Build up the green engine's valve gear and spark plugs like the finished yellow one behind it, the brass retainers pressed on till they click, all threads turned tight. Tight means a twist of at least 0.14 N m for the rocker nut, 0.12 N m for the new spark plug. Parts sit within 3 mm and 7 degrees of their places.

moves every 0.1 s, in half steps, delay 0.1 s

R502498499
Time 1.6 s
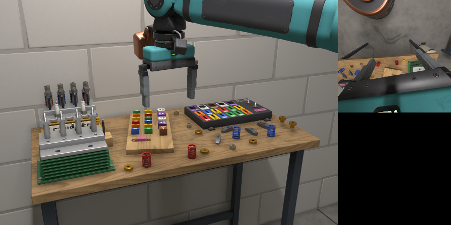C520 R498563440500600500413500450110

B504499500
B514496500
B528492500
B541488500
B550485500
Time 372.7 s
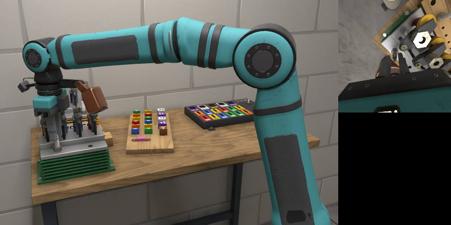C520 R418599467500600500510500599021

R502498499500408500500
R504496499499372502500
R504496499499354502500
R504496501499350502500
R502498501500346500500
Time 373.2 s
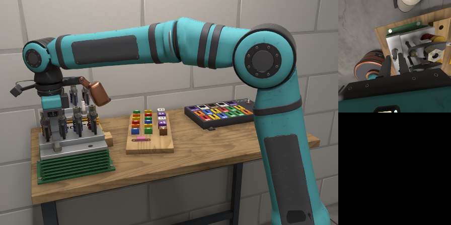C520 R418599467500600499446501584021

R502498501500346500500
R502498499500346500500
R502496499499346502500
R502496499499346502500
R502496499499346502500
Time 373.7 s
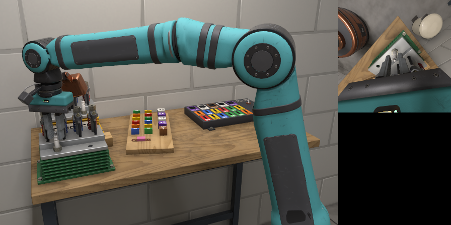C520 R418599468501600500400501507021

R502498499499346502500
R502498499499346502500
R502498499499346502500
R502496501499346502500
R502496501499346502500
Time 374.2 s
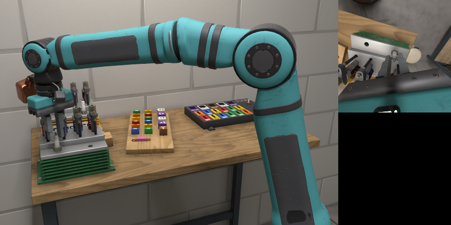C520 R418599467501600500444501417021

R504496501498346501500
R504496499498346501500
R502498499498346499500
R502498499500344500500
R502498499500344500500
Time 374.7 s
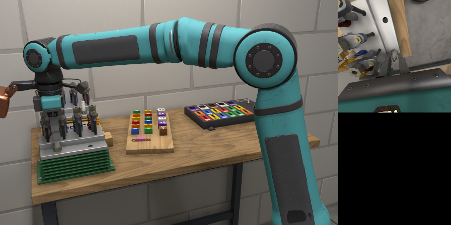C520 R418599467500600500543500410021

R502496499499346502500
R502496499498346501500
R502496501498346499500
R502498501500346500500
R502498501500346500500
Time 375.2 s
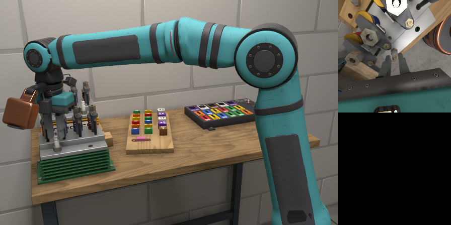C520 R418599467499600500600501491021

R502498499500346500500
R502496499500354500500
R502496499500392500500
R502496499500436500500
hold
